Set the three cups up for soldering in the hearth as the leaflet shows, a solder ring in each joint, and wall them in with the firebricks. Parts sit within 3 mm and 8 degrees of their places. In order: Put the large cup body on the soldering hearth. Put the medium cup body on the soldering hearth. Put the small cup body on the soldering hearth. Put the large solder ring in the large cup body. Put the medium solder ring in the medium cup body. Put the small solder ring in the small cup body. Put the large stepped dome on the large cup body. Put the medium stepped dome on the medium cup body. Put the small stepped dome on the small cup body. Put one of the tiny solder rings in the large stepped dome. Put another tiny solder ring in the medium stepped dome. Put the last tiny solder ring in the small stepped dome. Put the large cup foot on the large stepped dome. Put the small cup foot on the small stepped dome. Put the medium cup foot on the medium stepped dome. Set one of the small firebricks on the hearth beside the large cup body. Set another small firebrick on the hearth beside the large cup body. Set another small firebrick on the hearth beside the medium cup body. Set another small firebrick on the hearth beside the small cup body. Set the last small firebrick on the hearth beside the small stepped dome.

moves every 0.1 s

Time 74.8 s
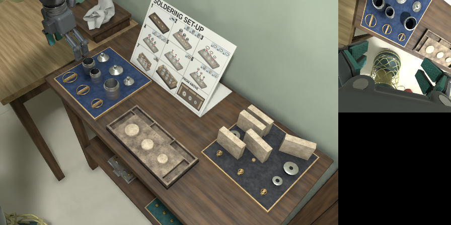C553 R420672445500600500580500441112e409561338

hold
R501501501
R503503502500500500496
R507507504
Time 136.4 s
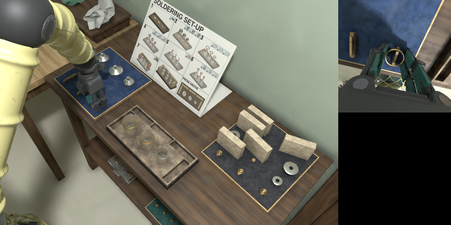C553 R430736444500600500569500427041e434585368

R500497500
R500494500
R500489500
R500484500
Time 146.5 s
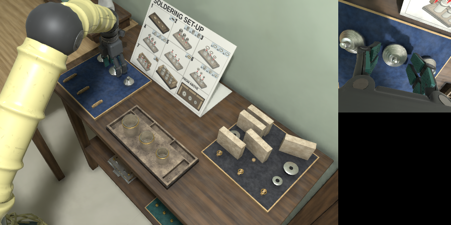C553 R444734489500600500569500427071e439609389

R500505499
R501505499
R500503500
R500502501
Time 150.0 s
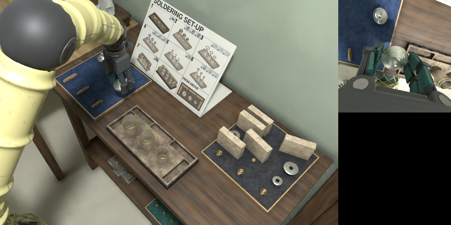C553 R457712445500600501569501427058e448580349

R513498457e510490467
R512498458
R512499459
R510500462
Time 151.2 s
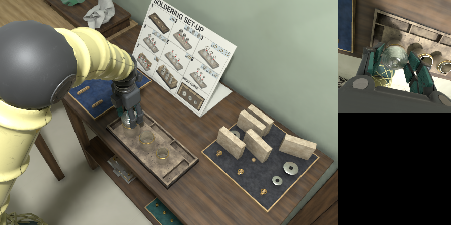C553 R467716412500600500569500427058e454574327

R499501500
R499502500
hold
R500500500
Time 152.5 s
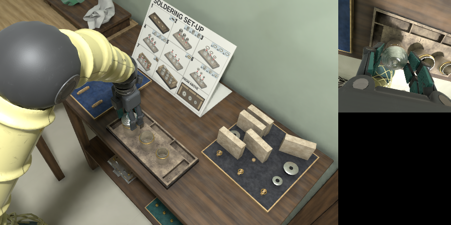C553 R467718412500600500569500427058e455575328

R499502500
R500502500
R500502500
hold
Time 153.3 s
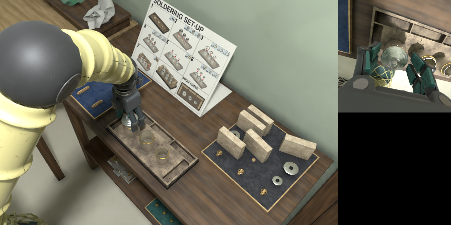C553 R467720412500600500569500427071e455576329

hold
R499499500
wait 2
R500497500
R500493500
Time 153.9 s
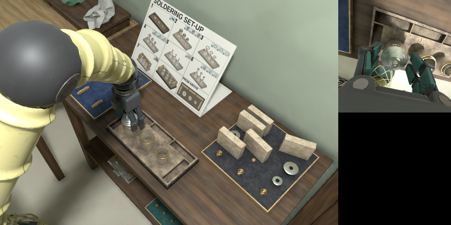C553 R467719412500600500569500427068e455575328

R499486500
R499479501
R498472505
R496471511e495494491
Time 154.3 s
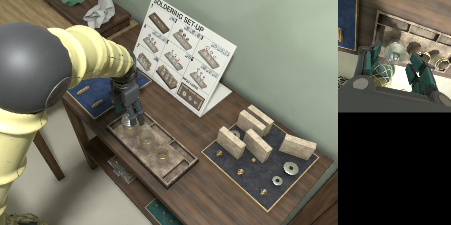C553 R466710413500600500569500427068e453573324

R491480523
R487491536
R484500542
R483503541
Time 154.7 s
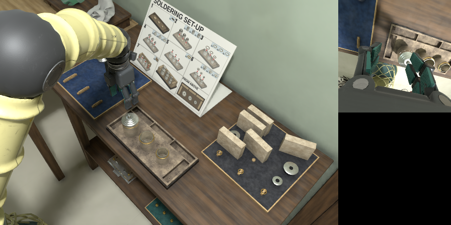C553 R461705427500600500569500427068e449573332

R484502540e495510532
R485501540
R485501539
R484500539
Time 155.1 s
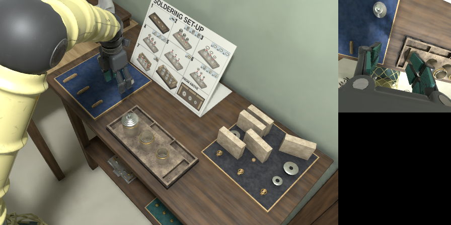C553 R454705444500600499569500427068e446578347

R484499540
R485499539e492513529
R485499539
R484500538
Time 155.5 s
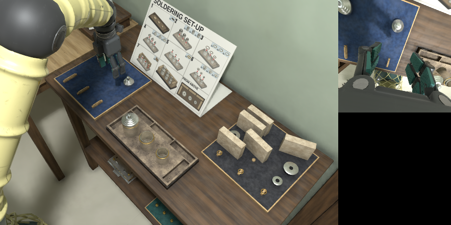C553 R447705462500600499569500427068e441583360

R482500540
R482500542
R483501542e490520530
R483502540
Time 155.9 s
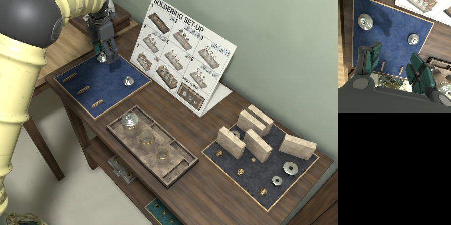C553 R440705480500600499569500427068e436591374

R484503540
R483504540
R484507538
R487511535501500500495
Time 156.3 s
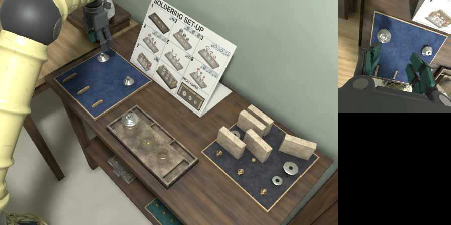C553 R432707498500600499569500427068e429602388

R490520530
R492530524
R495535513e501524516
R499536503
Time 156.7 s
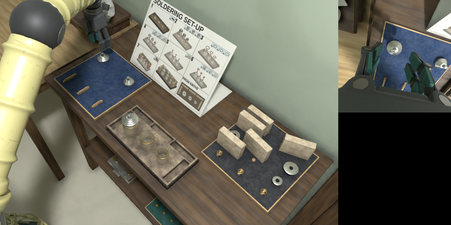C553 R429717508500600499569500427063e427614398

R501530498
R500522499
R499516499
R499511499
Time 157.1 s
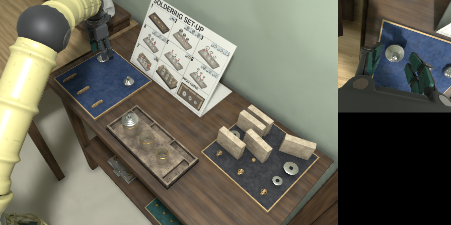C553 R428730508500600500569500427063e427618400

R500506499
R500504500
hold
hold
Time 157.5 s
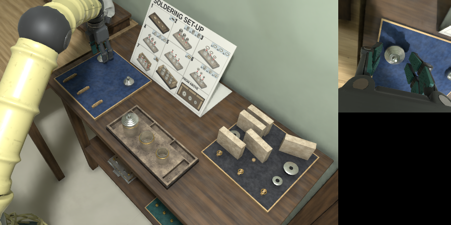C553 R429732508500600500569500427063e427619401

hold
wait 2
R500502499
R500504499
R500505500
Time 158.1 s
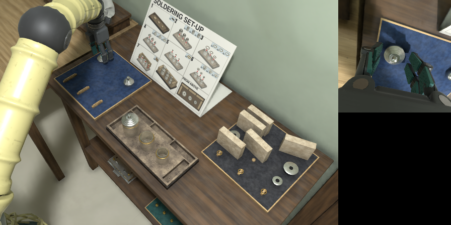C553 R429733508500600500569500427063e428619401

R499505500
R499505500
R499505500
R500504500
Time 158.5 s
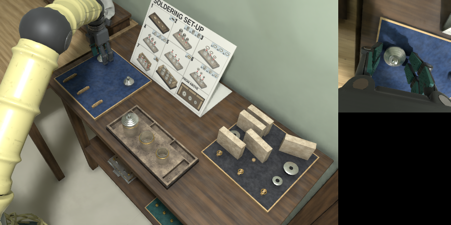C553 R428735508500600500569500427063e427621402

R500503500
R500502499
R500502499
hold
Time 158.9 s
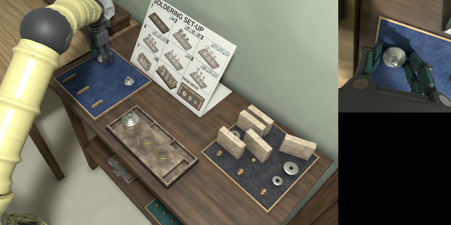C553 R428737508500600500569500427063e428621402

hold
R500500500500500500492
hold
hold
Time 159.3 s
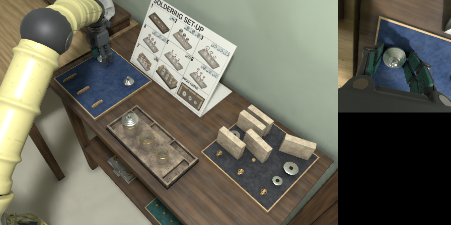C553 R428737508500600500569500427055e428621402

hold
R500500500500500500490
hold
hold
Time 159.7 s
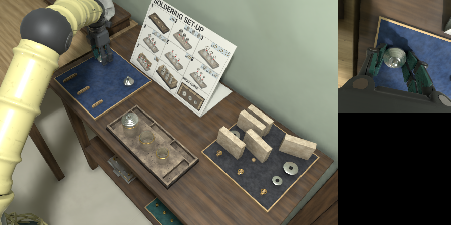C553 R428737508500600500569500427049e428621402

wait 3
R500497500
R500494500
R500490500
R500485500
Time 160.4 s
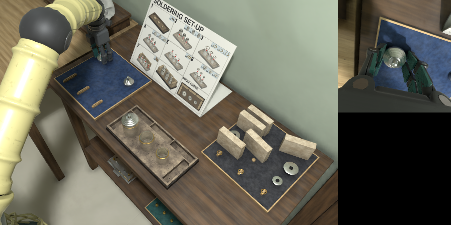C553 R429734508500600500569500427049e427620401

R501477500
R500470499e501487492
R500463499
R501461499
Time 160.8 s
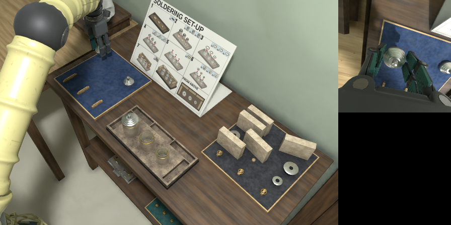C553 R429722508500600500569500427049e427614398

R502460493
R505462484
R510470474e510472475
R515481467
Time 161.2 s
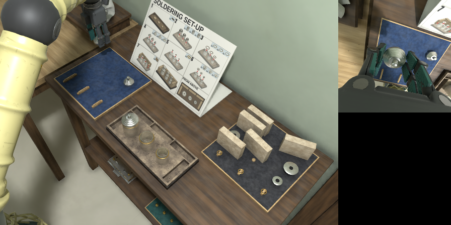C553 R431706501500600501569500427049e429603389

R518492463
R520498461
R518501461
R517502461e515483473
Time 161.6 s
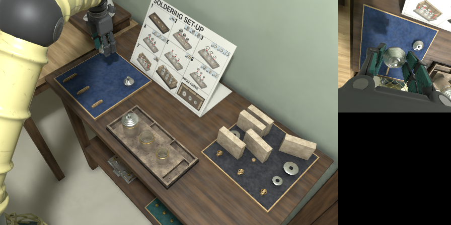C553 R440704484500600501569501427049e435592376

R517501461
R518499461
R519497462
R519497462e514487470
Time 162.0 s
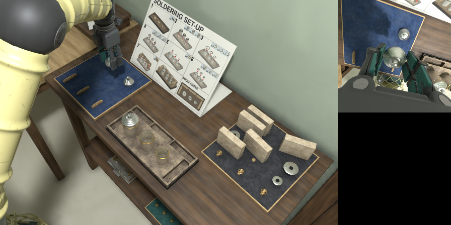C553 R447705469500600501569501427049e441585363

R519498462
R520498463
R519499462
R517499462e512490470
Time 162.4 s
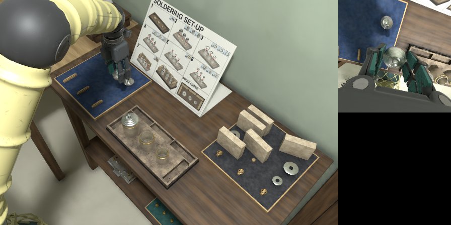C553 R456704450500600501569501427049e447580350

R516499460
R516499459
R517498460
R519498461e511494467
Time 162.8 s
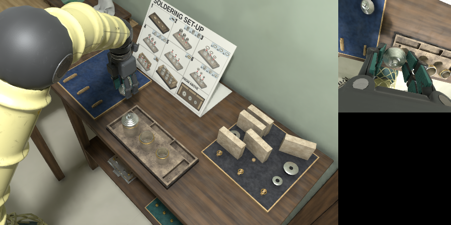C553 R464704432500600501569501427049e451575335

R519500461
R518501461
R518500461e508496467
R517499462
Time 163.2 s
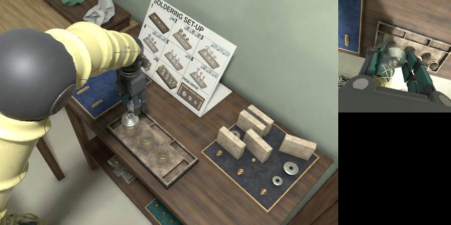C553 R471704416500600501569501427049e456573320

R517501462
R516503464e506500470
R512511472
R509521480
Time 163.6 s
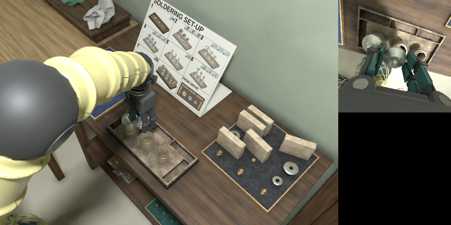C553 R479706399499600501569501427049e459573307

R506525491
R502522498
R501515501
R501509501e505503506
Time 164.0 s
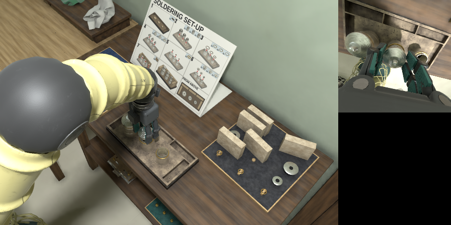C553 R481716397500600500569500427049e461576311

R500505501
R500503500
R499502500
R499502500
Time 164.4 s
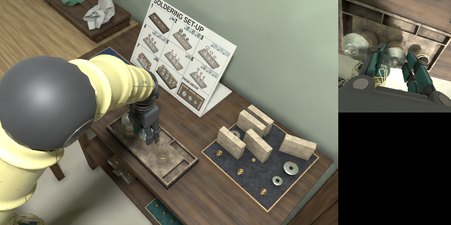C553 R481718397500600500569500427049e462576312

hold
R500501500
hold
hold
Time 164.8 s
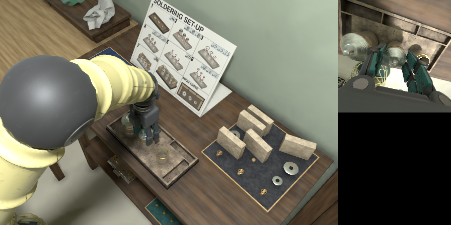C553 R481719397500600500569500427049e463577313

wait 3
R500500499
hold
R500501499
hold
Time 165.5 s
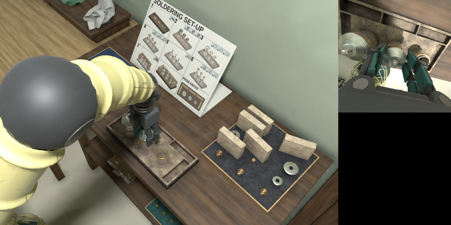C553 R481719396500600500569500427049e463577313

R500500499
hold
hold
hold
R499500501
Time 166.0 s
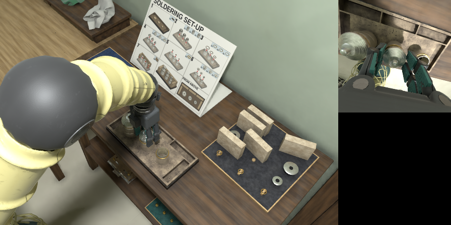C553 R482719396500600500569500427049e463577313

hold
R500500501
hold
R500501500
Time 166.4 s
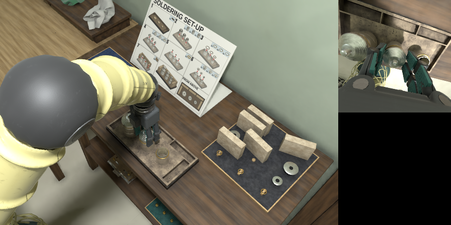C553 R482720396500600500569500427049e463577313

hold
R500501501
R500502501
R500503500
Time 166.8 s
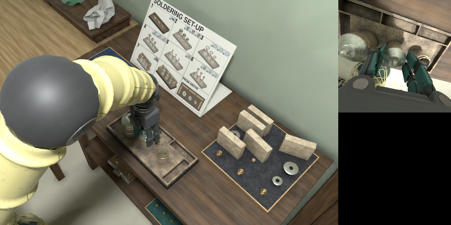C553 R482720396500600500569500427049e463577314

hold
R499500500
hold
hold
R500500500
